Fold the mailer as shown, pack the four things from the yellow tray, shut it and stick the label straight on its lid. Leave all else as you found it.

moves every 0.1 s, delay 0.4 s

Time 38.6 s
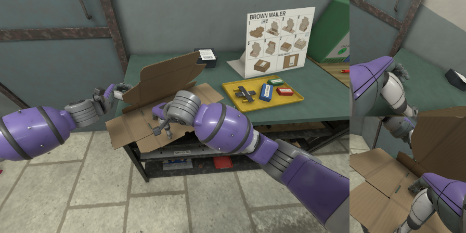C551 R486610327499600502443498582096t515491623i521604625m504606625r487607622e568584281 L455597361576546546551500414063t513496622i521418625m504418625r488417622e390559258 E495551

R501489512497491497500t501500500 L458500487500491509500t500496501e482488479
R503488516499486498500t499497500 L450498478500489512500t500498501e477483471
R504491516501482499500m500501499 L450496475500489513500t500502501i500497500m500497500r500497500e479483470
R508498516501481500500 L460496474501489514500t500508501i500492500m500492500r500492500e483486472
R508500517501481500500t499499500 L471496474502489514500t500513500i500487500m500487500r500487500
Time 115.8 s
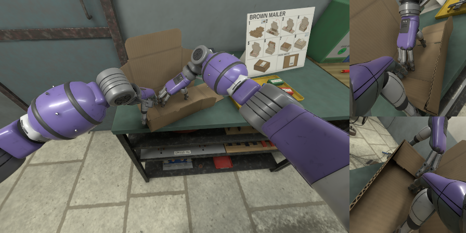C551 R498610363493599515407499464096t516489622i521605624m504605625r487607622e552558303 L474601339500600499473499404093t514508624i521399625m504401625r487398621e405564274 E495551

Lr500503501
Ri500501500
Ri500502500m499504500 Lt502497501
hold
Lt502496501r500504501
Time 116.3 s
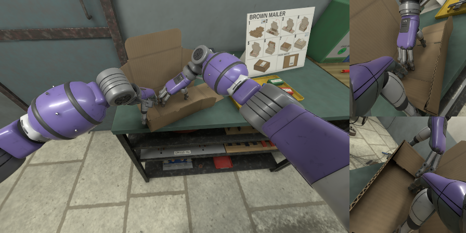C551 R498610363492599515407498464096t516490622i521604624m504605626r487607622e552558303 L474601339500600499473499404093t514508624i521399625m504400625r487398621e405564274 E495551

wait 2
Rm499504500 Lt502496501
Rm499505500
hold
Lr500504500
hold
Lr501505500
Rm500503500
hold
Rt500502500 Lr500504501
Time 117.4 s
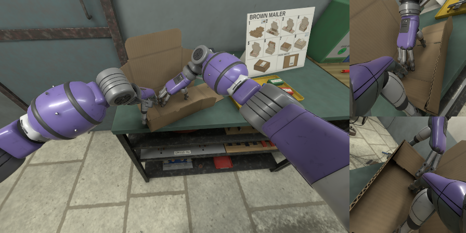C551 R498610363493599515407499464096t517490622i521606624m504607625r487607622e552558303 L474601339500600499473499404092t515507624i521399625m504400625r487399621e405564274 E495551

hold
Lr500504502
Rm500502500
hold
Lr499504501
Ri500499500m500501501
L501503502499500500500
L502505501497502501500
L503507501496504501500t500494501i500503501m500501500r500505500
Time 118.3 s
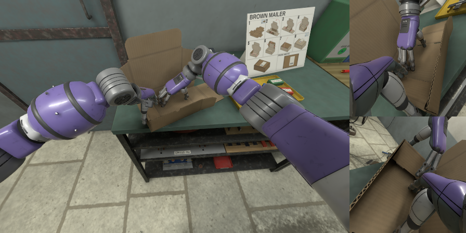C551 R498610363493599515407499464096t516490622i521606624m504608625r487607622e552558303 L474601339500600499473499404092t515507624i521399625m504400625r488400622e405564274 E495551

L504508500495505501500t500483502i500510502m500505500r501506500
Rm500500502 L503508499495505501500t501471502i500516502m500509500
L502508499495505501500t502464500i500518501m500510500
Rm501500501 L502509499496505501500r500505501
L502509500498505500500t504471496i500511499m500508500
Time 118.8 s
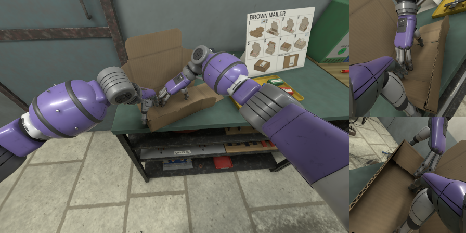C551 R498610363493599515407499464096t517490622i521606624m504607625r487607622e552558303 L474602338499600496469496405089t514505625i521401626m504400625r487401622e406564275 E495551

L502510501500505500500t504474495i500508498m500508499r500505501e498499498
L502510501501505500500t504478495i500507497m500511499r501503500
L503508501501506500500t502491499i500500499m500503500r501500500
Rm501500501 L503508501501507499500t500503501i500495502m500496501r500498500
L502509500501507499500t501498501i500499503m500500501r499502500
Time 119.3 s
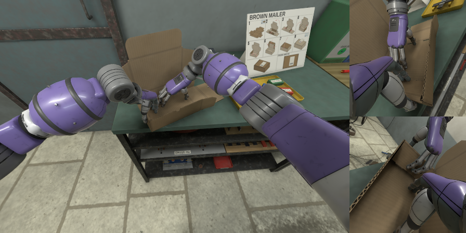C551 R498610363493599515407499464096t516489622i521606624m504607625r487607622e552558303 L475603336497599490460490409051t512484626i521424627m504412625r487404622e406563276 E495551

L501508499501507499500t502498500m500501500r499502500
L500505498501508499500t502496500m500503500r500503500
Rt499503501 L500505498501509499500
Rm500499501 L500506497501510498500t502494500i501506500m500504500r500505500
L500506497501510498500t502494500i501508500m500505500r500506500
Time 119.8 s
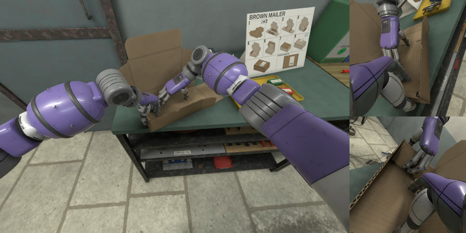C551 R498611363493599515407499464096t517489622i521606624m504607625r487607622e552558303 L475606334496600493450491414050t511484625i521425627m504414626r487406622e404563274 E495551

L500505497502510498500t502491499i501512500m500508500r500508500
L500503497502510499500t501492499i500512499r500507500
L499503497502509498500t502489498i500514498m500507499r500509500
L499502498502508498500i499513498m500505500r500508500
Rt498503500 L498501498502508497500t502488498i499515498m500506500r500509499
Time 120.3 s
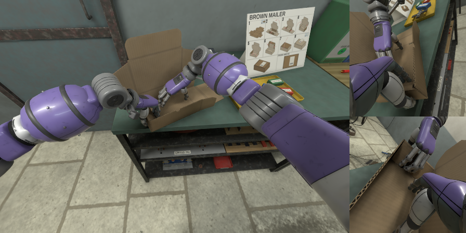C551 R498611363493599515407499464096t517489622i521606624m504607625r487607622e552558303 L475607332497600496436495423040t512479625i521427628m504419626r487412622e402563272 E495551

L498501498502509497500t502489498r500507499
L498501498502510496500t503486497i500518496m500505500r500509500
L497502497503511495500t503486497i500520495r500507500
L496501496504512493500t503482496i499524493m500508499r500508500
L496501495504512492500t502482495i498525492r500507499
